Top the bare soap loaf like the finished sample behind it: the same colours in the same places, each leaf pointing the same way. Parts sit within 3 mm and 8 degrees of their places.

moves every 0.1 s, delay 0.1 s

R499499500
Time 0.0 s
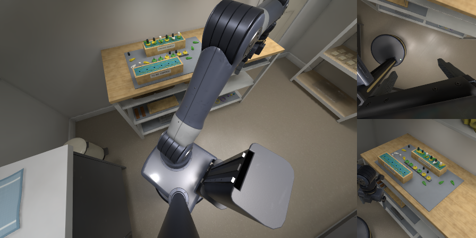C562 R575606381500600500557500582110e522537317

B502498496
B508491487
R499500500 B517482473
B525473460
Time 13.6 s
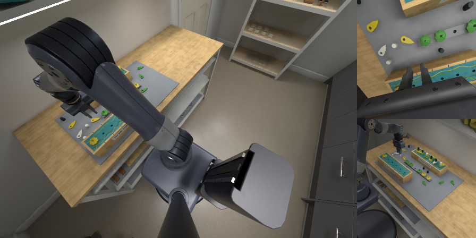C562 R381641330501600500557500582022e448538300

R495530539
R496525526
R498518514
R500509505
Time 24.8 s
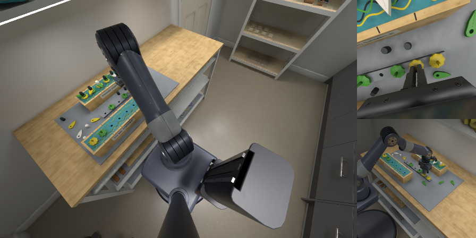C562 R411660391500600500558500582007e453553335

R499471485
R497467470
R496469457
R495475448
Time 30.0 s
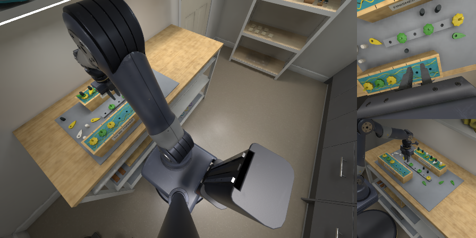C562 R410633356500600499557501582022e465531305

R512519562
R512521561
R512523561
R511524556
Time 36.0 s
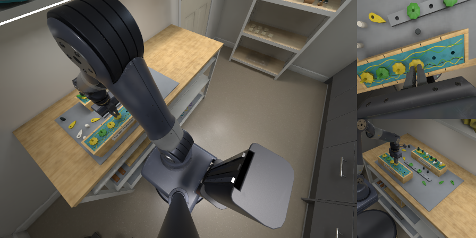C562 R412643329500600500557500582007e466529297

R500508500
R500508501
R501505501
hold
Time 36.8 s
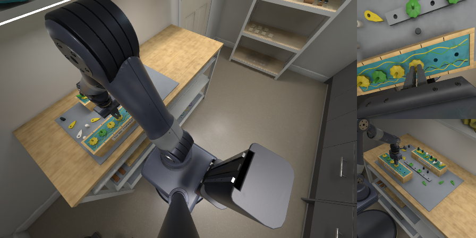C562 R411647329500600500557500582007e464530298

hold
hold
R501498500
R500489500
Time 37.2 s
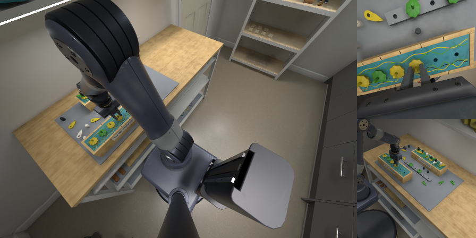C562 R412647329500600500557500582018e464530298

R500481502
R500479510
R498483520500500500504
R486497529
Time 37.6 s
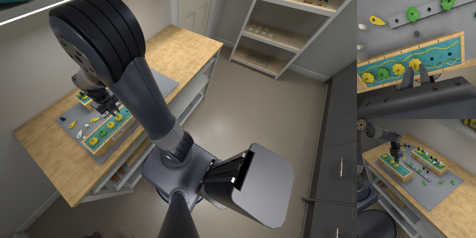C562 R411639333500600500557500582018e467529298

R473512534
R465520536
R464521535
R466520531
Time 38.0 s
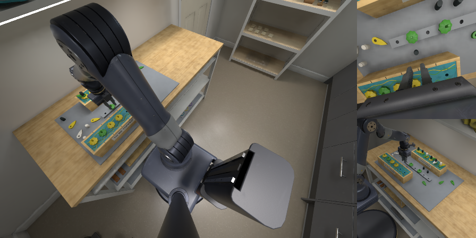C562 R397646348501600499557500582022e453538309

R469520527
R478518519
R488514511
R496507504
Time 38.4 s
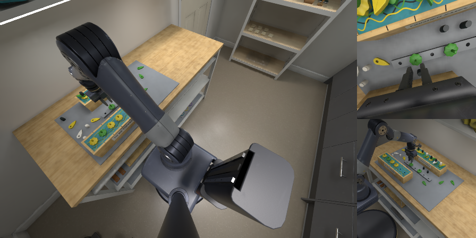C562 R388653356501600500557500582022e445546316

hold
hold
R500499500500501500500
hold
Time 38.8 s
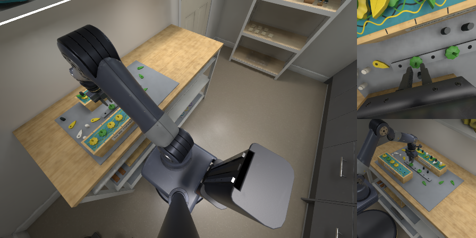C562 R387654357501600500557500582022e443547317

R501499500
hold
hold
hold
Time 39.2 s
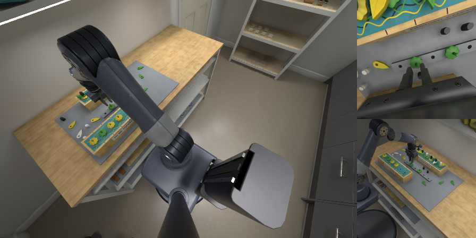C562 R387654357501600500558500582022e443548317

R502499499
hold
hold
hold
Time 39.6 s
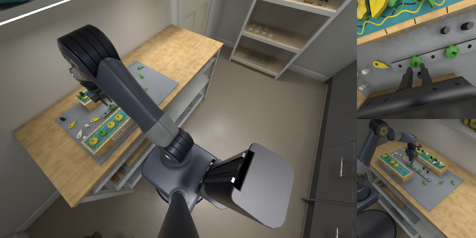C562 R387654357501600500558500582022e443547317

R501510500
R501520500
R501518500
R501509499500500500484
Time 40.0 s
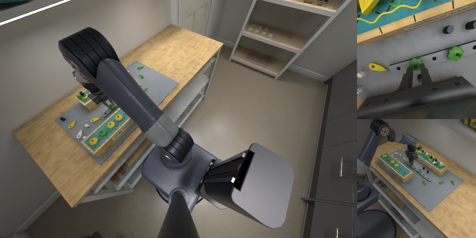C562 R387660357501600500558500582022e442549318

R501503499
hold
hold
R501498500
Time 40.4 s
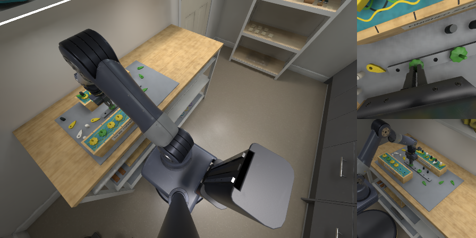C562 R387661357501600500558500582007e441550319

R501489500
R503479499
R514470493
R528464486
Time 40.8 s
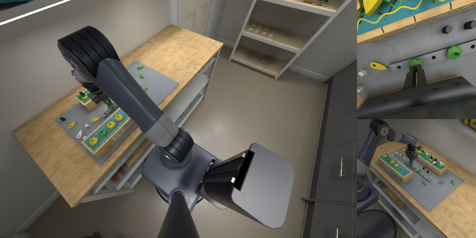C562 R389654355501600500558500582007e445546316

R540464480500499501500
R547468476
R549476475
R548484476500500499500
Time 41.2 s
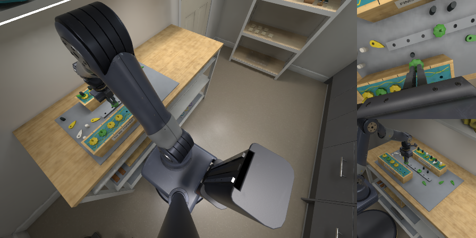C562 R408640346499600500557500582007e462532305

R537496482
R525505487
R512506494
R504502498
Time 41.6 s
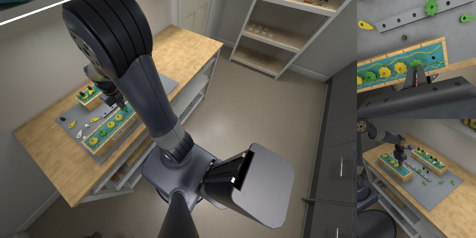C562 R419640340500600500557500582007e470529300

hold
R501500500
hold
hold
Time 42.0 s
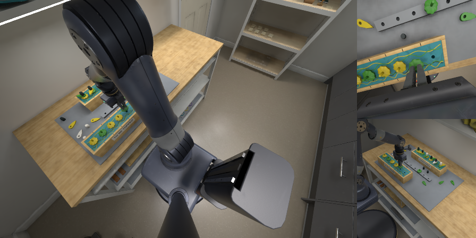C562 R420641340501600500557500582007e470528299

R500500500
R500500501
R500500501
hold
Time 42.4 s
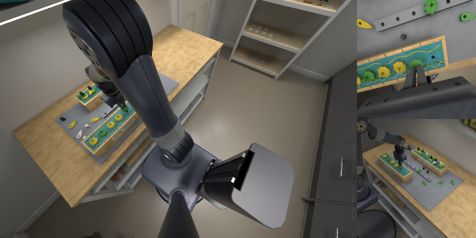C562 R419641340501600500557500582007e470529300

hold
hold
hold
hold
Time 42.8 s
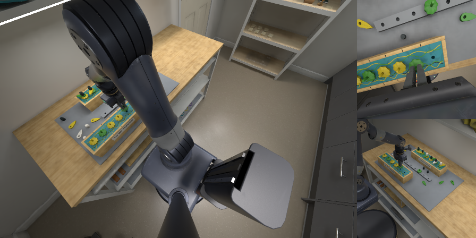C562 R419641341501600500557500582007e470529300

R501504500
R501509499500499500500
R501510499
R501509500
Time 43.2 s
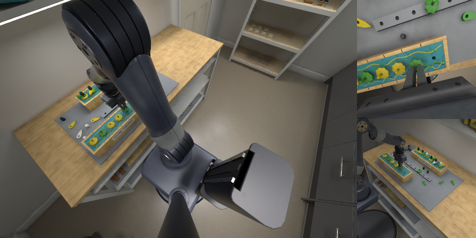C562 R420643340501600500556500583007e469529300

R501509500
R501508500
R500505500
hold
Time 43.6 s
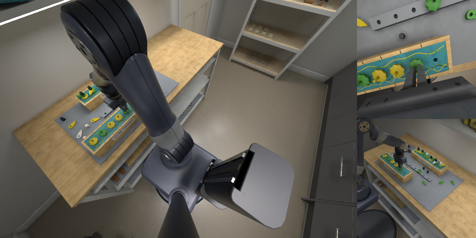C562 R420647340501600500556500583007e467530302

R501500500
hold
R501500500500500500511
hold
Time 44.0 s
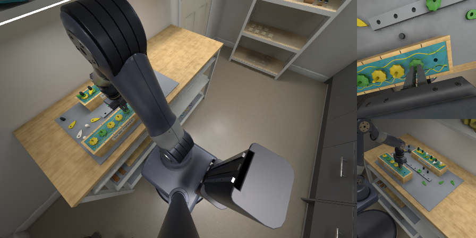C562 R420647340501600500556500583007e467530302

hold
hold
R500498500
R500490500
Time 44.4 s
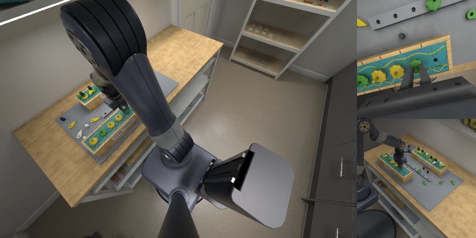C562 R420647340501600500556500583018e467530302

R500479502
R497469509
R493465519500500500504
R487475532
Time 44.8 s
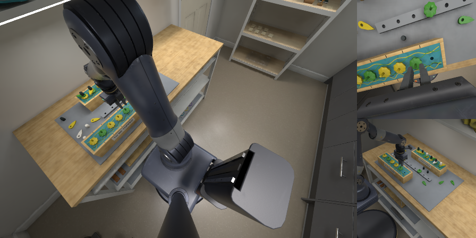C562 R418637343501600500556500583018e470529300

R483490542
R481506546500501500500
R482515546
R483523543
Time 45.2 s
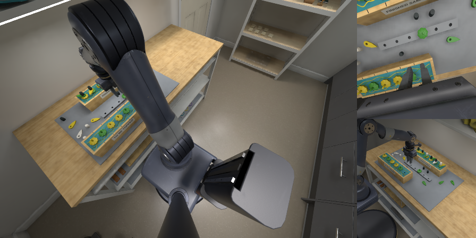C562 R410636363501600499557500582022e462535312

R484528539
R486532533
R490533526
R494528516
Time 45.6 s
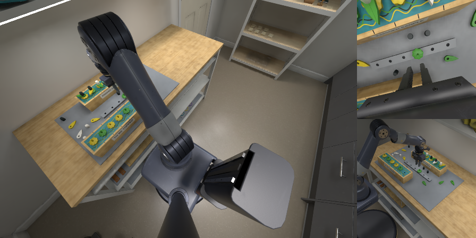C562 R404649378501600499557500582022e452546325

R498519506
R500509501
R501503500
hold
